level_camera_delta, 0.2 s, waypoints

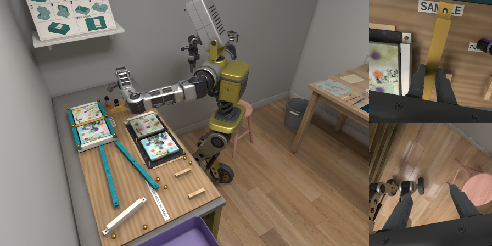R 55 811 1610, 0 100 0, 30 0 95, 66. L -349 828 1190, -1 100 1, -36 -1 93, 19. Base. Camera 944, -1 63 77, 100 1 0

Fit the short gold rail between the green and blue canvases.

R500500500 L517483468500497500481
